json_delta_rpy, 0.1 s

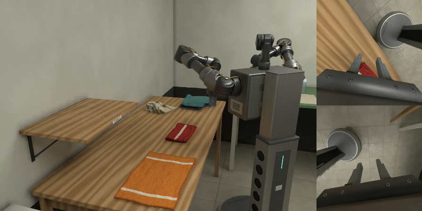R 383 -212 172, 0 0 -100, 87 -49 0, 40. L 379 137 172, 0 0 -100, -100 -1 0, 41. Base. Camera -1243 1123 765, 90 -32 -31, -34 -94 -2

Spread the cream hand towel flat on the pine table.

{"base": {"forward": 25.2, "left": -0.6, "turn_left": -3.3}}
